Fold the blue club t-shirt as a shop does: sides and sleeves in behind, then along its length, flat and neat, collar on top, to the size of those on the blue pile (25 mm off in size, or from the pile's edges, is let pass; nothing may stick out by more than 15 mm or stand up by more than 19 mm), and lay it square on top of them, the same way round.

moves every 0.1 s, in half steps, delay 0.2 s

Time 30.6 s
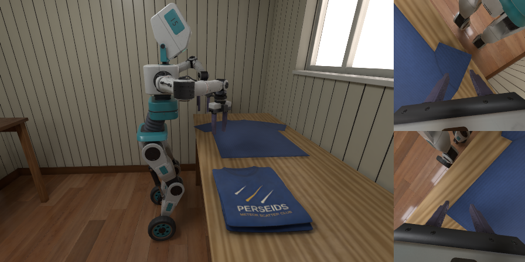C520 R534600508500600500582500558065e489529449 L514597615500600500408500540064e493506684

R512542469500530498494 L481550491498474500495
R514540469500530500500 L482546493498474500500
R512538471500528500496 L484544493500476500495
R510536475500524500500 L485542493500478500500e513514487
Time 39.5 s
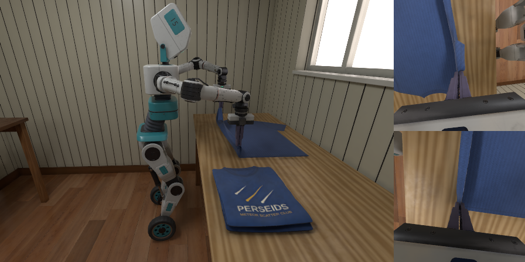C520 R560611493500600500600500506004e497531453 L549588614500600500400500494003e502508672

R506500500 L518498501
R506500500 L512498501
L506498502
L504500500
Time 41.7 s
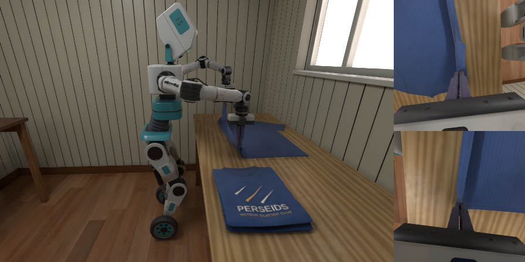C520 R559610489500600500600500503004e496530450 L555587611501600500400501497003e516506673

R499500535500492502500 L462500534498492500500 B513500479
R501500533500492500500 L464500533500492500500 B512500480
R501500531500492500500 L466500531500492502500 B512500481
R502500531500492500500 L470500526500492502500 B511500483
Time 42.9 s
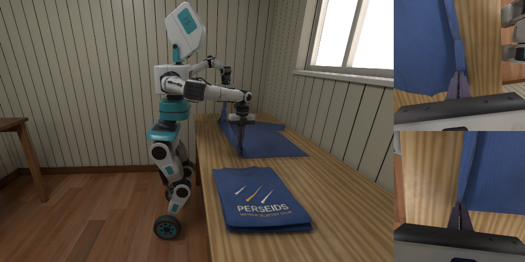C520 R560611490500600500600500504004e500529448 L555587612500600500400500496003e530505682

R503500503 L499500503501498502500
hold
L500500500500500500500
hold
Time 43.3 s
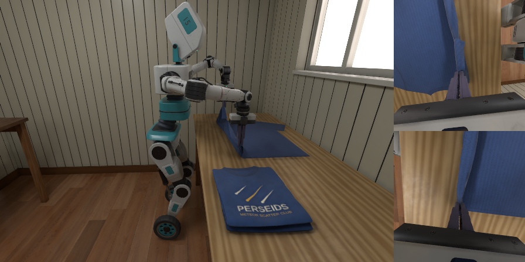C520 R561611492500600500600500505004e502530449 L554586614500600500400500494003e529505684

hold
L500500500
E511502
E532507
E550511
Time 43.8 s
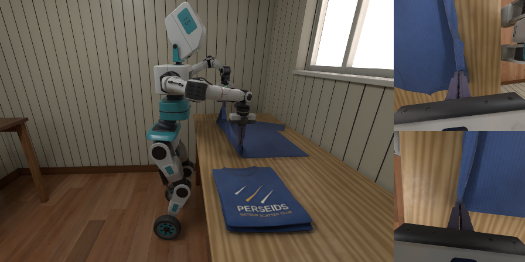C520 R561610492500600500600500505004e502530449 L554586614500600500400500494003e529505684

E552512
E536508
hold
hold
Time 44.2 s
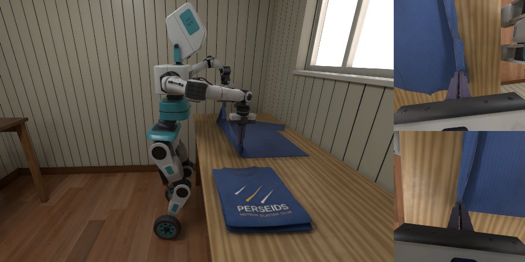C520 R561610492500600500600500505004e502530449 L554586614500600500400500494003e529505684

hold
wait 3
L502500500
R502500500500500502500 L504500500500500502500
R504500500500500504500 L508500499
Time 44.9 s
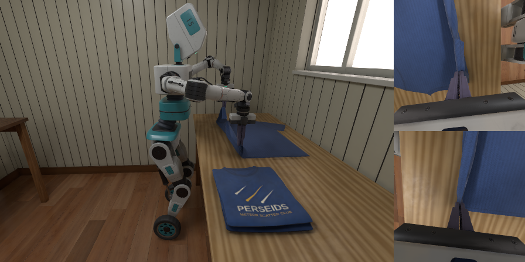C520 R561610492500600500600500505004e502530449 L554586614500600500400500494003e529505684

R504500500500500504500 L512502501500500502500
R504502500498500504500 L514504501500500504500
R506502500499500506500 L518504501500500506500
R508502499499500508500 L522506500499500506500
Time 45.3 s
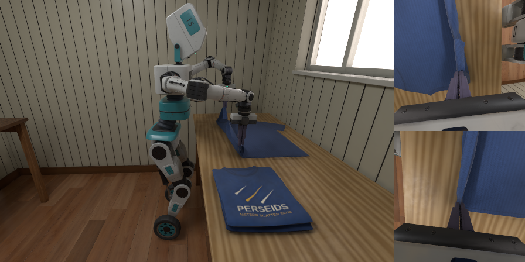C520 R562610492498600500600502505004e503530450 L556587614498600500400498494003e530505683

R508502499501500508500 L526508502499500506500
R510502499501500508500 L528510502500500506500
R510504499499500510500 L530514500501500508500
R512506499499500510500 L532518501499500508500
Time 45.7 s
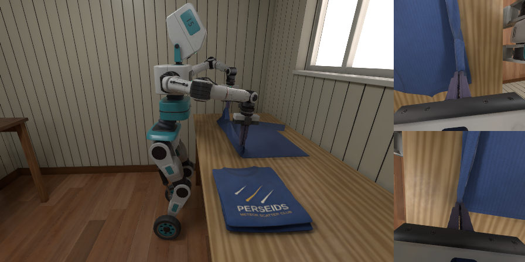C520 R564611492492600500600508505004e507530452 L561588615493600500400493494003e532507681

R512506499499500510500 L534520501499500508500
R510504499499500512500 L536522501499500508500
R510506499499500512500 L538526501501500508500
R512510499499500512500 L540530501501500508500
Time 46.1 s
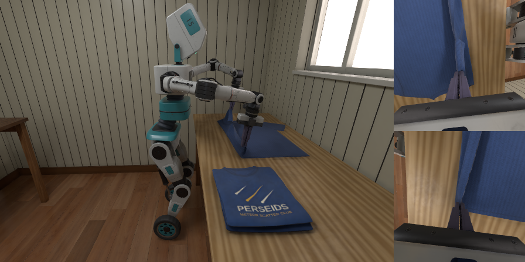C520 R566612492485599499599515505004e512530456 L568592615487599499401487494003e536511677

R512510499499500512500 L538532501499500508500
R512510501499500512500 L536534501499500508500
R510510499499500512500 L536534501501500508500
R510510499499500512500 L536534501501500508500
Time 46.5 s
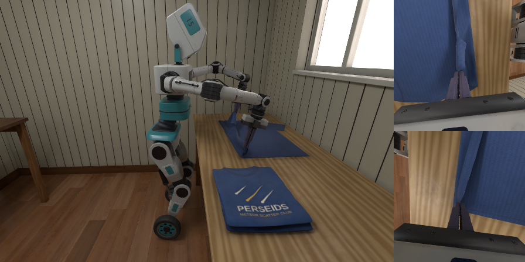C520 R569614492475597499597525505004e518532461 L577599615479598499402479494003e541516671

R508510499499500510500 L532536501499500508500
R508512499497500510500 L530538502499500508500
R508512499499500510500 L528536500501500508500
R508512499499500510500 L526534500501500508500
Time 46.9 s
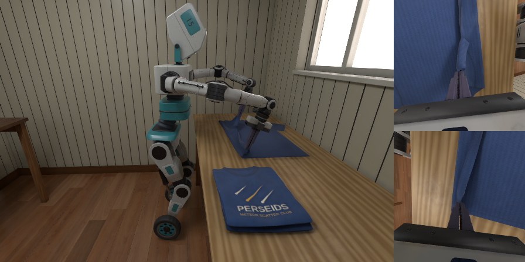C520 R571616492467595498594533505004e524534468 L584606615473596498404473494003e545523662

R506510500499500510500 L522532500500500506500
R506510500499500510500 L518530501500500506500
R504510500499500508500 L516528501500500506500
R504510500499500508500 L514526499500500506500
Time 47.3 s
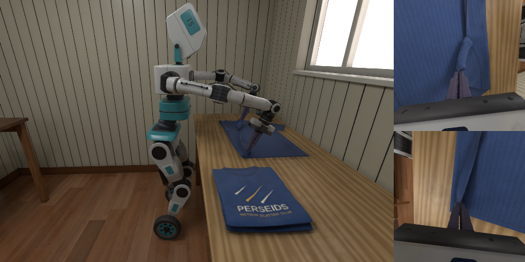C520 R572618492460592498592540505004e529537475 L589613615467594498406467494003e548531652

R502506500499500506500 L510522499500502504500
R502506500500500506500 L508518501500502502500
R502504500 L506514501500500502500
R500504500500500502500 L502510500
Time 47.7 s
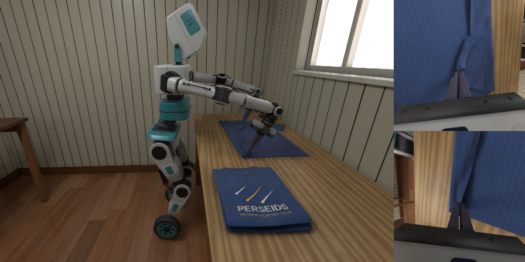C520 R573620492455589497589545504004e532540481 L592619615463593498407463495003e549538642

R500502500498500502500 L502506500500500502500
hold
hold
R500500500
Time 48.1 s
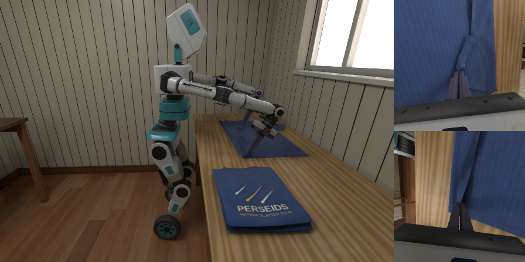C520 R573621492453588498588548504004e534541484 L593621615461592498408461495003e549541636

hold
hold
R500500500500500500518 L500500500500500500519
hold
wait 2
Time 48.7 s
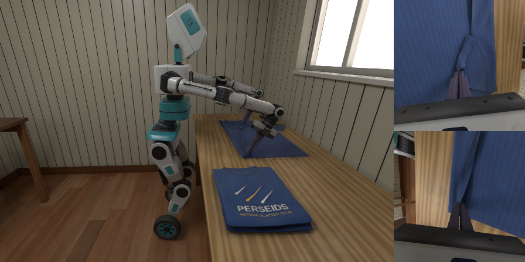C520 R573621492452588497588548504004e534541485 L593622615461592498408461495003e549542635

hold
hold
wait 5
R504500500 L502500500
R506500500502500498500 L506500500500500498500
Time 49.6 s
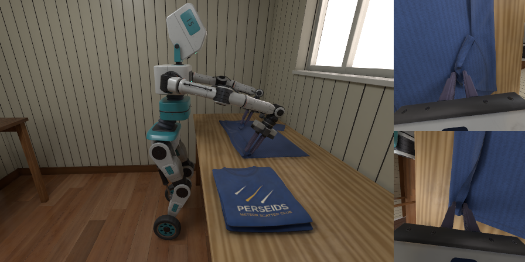C520 R573621492452588497588548504022e534541485 L593622615461592498408461495022e549542635

R510502501502500496500 L510500501502500496500
R514500501500500494500 L516500503501500494500
R518500501499500492500 L520500500499500492500
R520500500501498492500 L522500502499500492500
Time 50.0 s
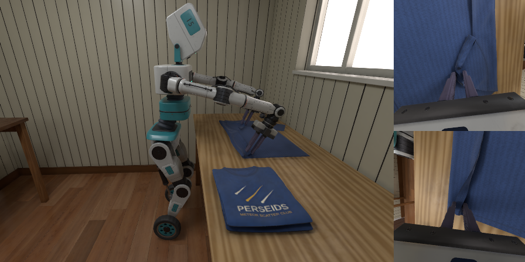C520 R575621492454589498588546504022e534541485 L594622615463593498407463494022e549542634

R524500502501500490500 L526498502501500490500
R526498502499500490500 L526500500501500490500
R524496500499500488500 L528498502501500488500
R524496502501500488500 L528496502501500488500
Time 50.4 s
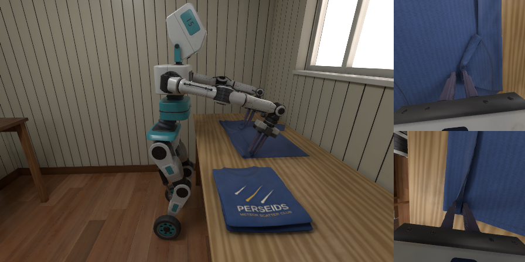C520 R579621492459591498591541505022e534541485 L599621615468595498405468494022e548542632

R524494502501500488500 L526492502501500488500
R524492502501500488500 L524490500501500488500
R520488500501500488500 L522488502501500488500
R518486501501500488500 L518486502501500488500
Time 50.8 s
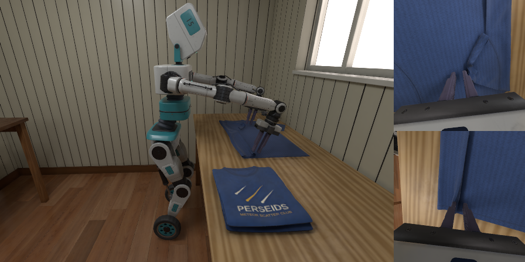C520 R584620492466594498594534505022e534539484 L604621616476597499403476494022e549540633

R514484501501500488500 L516484501501500488500
R512484501501500488500 L514482501499500488500
R508482499501500490500 L508482499499500490500
R506482500501500492500 L506484501499500492500
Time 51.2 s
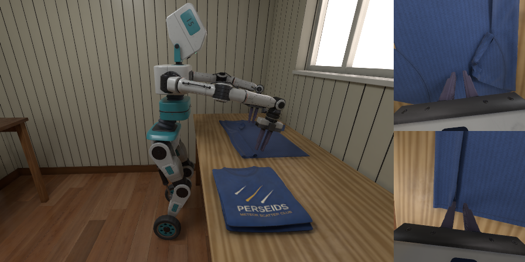C520 R589617493476597499597524505022e532536480 L609617616486599500401486494022e549535640

R504484500500500494500 L504484500499500492500
R504488500500500494500 L502486500500500494500
R502492500e497496492 L502490500e499482506
R500494500502500498500e498490494 L500494500500500498500
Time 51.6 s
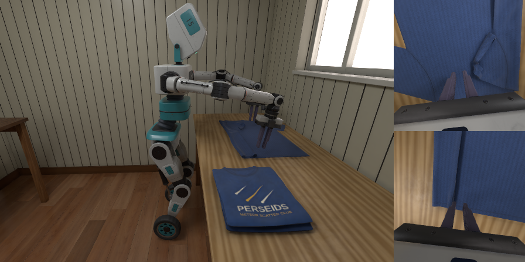C520 R590614492483599499598517505022e530533476 L611614616493600500400493494022e549530647

Re498492496
hold
hold
L500500500500500500491
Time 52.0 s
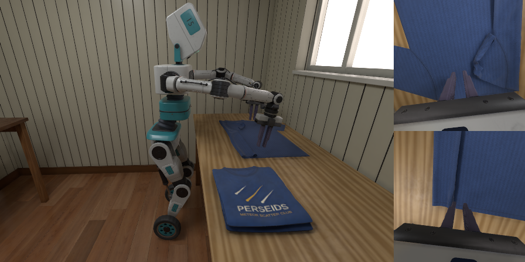C520 R590612492485599499599515505022e529532474 L611612616495600500400495494022e549527649

L496500500
L492500499500502500500
L486498497500504500500
L478498496500506500500
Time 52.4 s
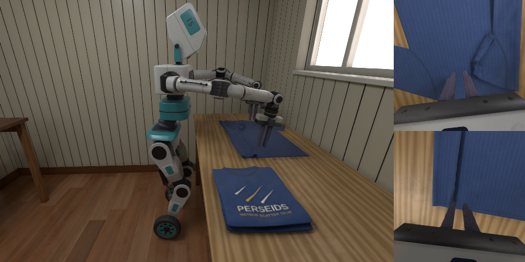C520 R590612492485599499599515505022e529532474 L611612616495600500400495494022e549527649

L472498496500506500500
L467498495500508498500
L461498495500510498500
L459498493500510500500
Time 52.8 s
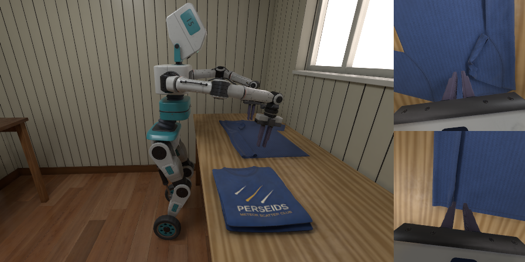C520 R590612492485599499599515505022e529532474 L606612615496600500400496498013e548525654

L459500493500510500500
L459502493500512498500
L459502495500512498500
L461506493500512500500
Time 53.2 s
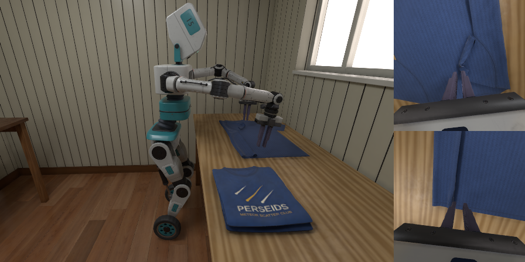C520 R590612492485599500599515505022e529532474 L598612614497600500400497506013e545521661

L465508493500512500500
L469512495500512498500
L474516496498512498500
L478520496498512500500
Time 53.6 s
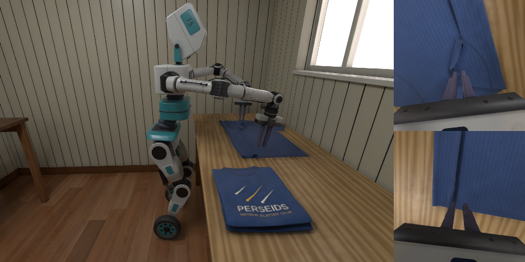C520 R590612492485599500599515505022e529532474 L588613612499600501401499517013e544519665

L484522497500508500500
L486524497500504500500
L490526499
L494526500
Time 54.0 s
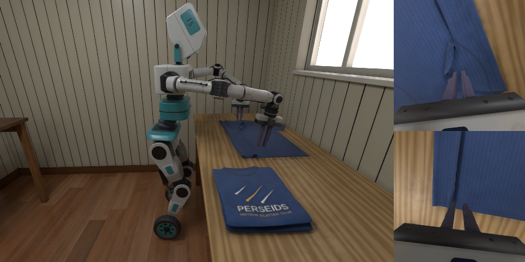C520 R590612492485599499599515505022e529532474 L584618612500600500403500524013e543520667

L498522498
L500518498
L500514500
L500510500
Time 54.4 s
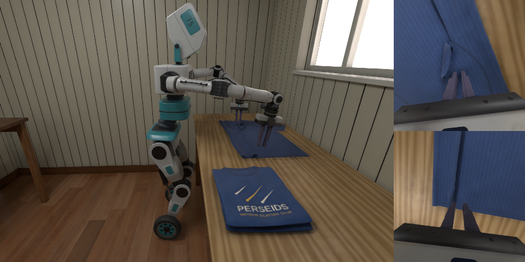C520 R590612492485599499599515505022e529532474 L583623611500600500403500524013e543523667

L502504500
hold
L500500500
hold
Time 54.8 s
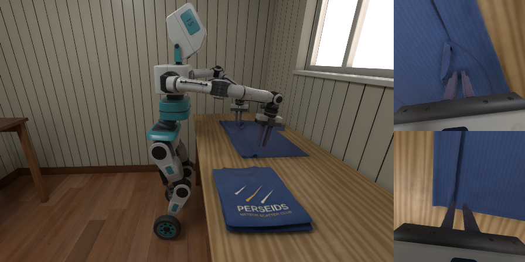C520 R590612492485599499599515505022e529532474 L583624611500600500403500524013e544524667

hold
L500502502500500494500
L500504500497500488500
L500502500497500490500
L500502500500500496507
hold
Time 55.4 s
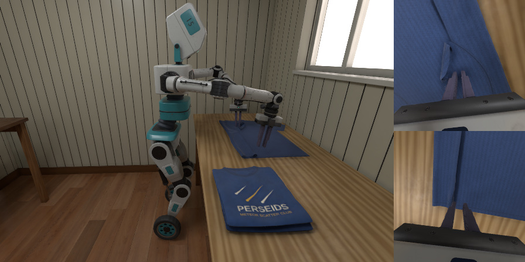C520 R590612492485599499599515505022e529532474 L583625611505600499403505524013e543523668

L500502500
hold
L500502500500500500508
L502502500
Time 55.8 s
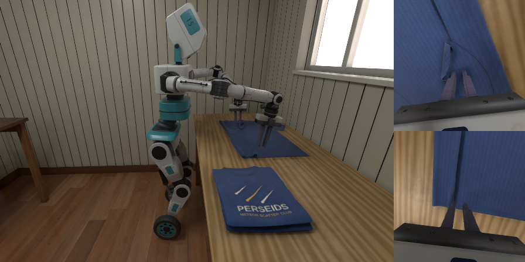C520 R590612492485599499599515505022e529532474 L583625611506600499403506524020e543523669

L506502500500500502508
L508502497
L508502497500500500508
L510502497
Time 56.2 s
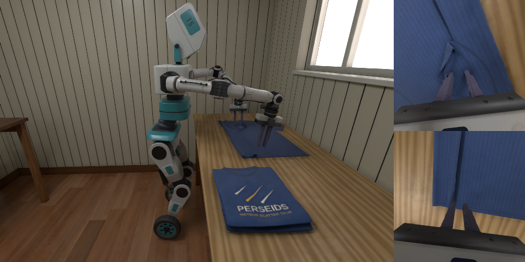C520 R590612492485599499599515505022e529532474 L584625611505600499403506524036e543523668

L508502499500500500508
L510502499
L510502497500500500508
L510502497
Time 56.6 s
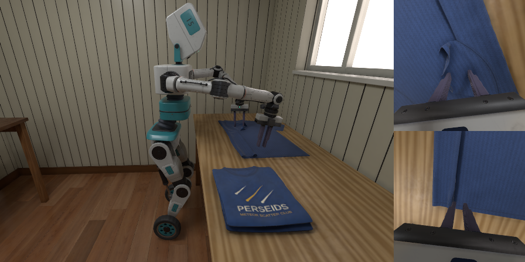C520 R590612492485599499599515505022e529532474 L586625611505600499403505524052e543524667

L510502497500500498508
L510502497
L510502497500500500508
L510502497
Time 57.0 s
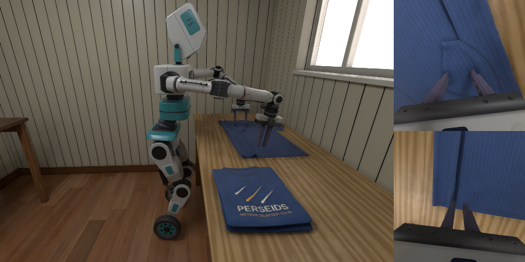C520 R590612492485599499599515505022e529532474 L588624610506600499403506524068e544524666

L510502497500500498508
L512500499
L510502499500500498508
L510502497
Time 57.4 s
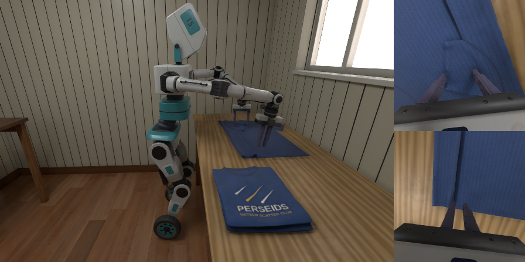C520 R590612492485599499599515505022e529532474 L589624610505600499403505524084e544525665

L510502497500502500508
L512502497
L510502497e500496496
L510502497e501498494
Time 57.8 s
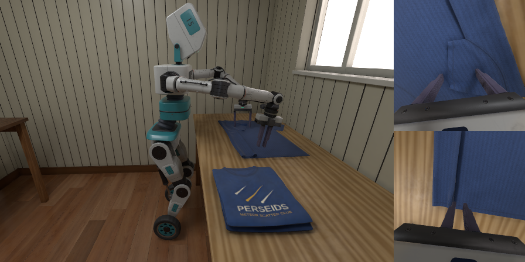C520 R590612492485599499599515505022e529532474 L591624609505600499403505524100e545525663

L510500499e500498498
Le500500500
L504502500
hold
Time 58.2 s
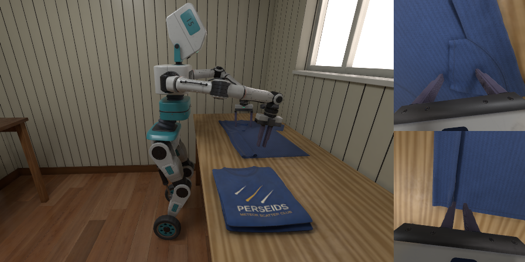C520 R590612492485599499599515505022e529532474 L593624609505600499403505524100e545525662

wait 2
R500500500500500500478 L500500500
L500496500
R498500502 L498492502
R496500502 L494490502
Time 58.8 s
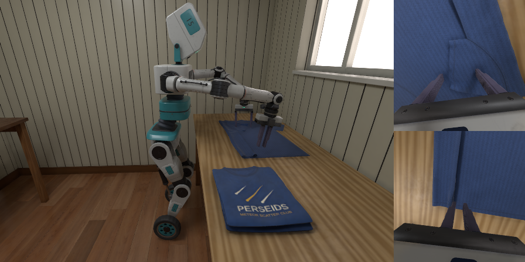C520 R590612492485599499599515505022e529532474 L593624609505600499403505524100e546525662

R494500502 L490486505500498500500
R492500505 L489484507500496500495
R489498507500500498500 L483482507500496502500
R485498509 L477482510500496504480
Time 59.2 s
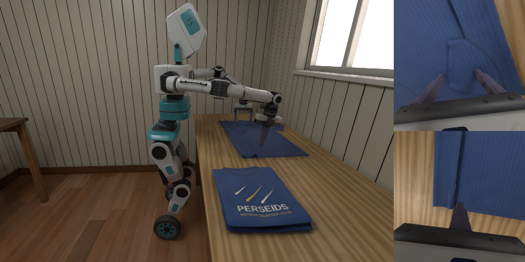C520 R590612493485599499599515505000e528532473 L592622609506600499403506524100e545524663

R481500510500500498500 L471484512500494504500
R479500510500500498500 L465484515500492504460
R475500512500500498500 L459486517500490506460
R473502516500500498500 L457488518500490506460
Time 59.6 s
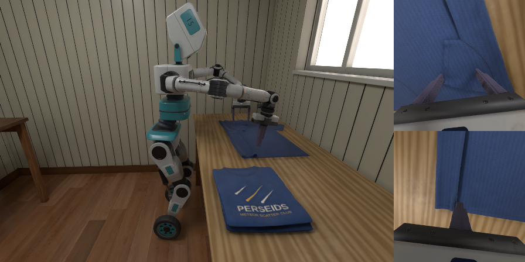C520 R586612495487599499599513505000e526531470 L587618612504600499402504520100e543521667

R471504516502500496500 L455492520500488506460e484484525
R469504517502500496500 L452494522501488508460e482486528
R469506515500500496500 L452498522501488508460e482492528
R469508517500500496500 L451502520501488508460e484496525
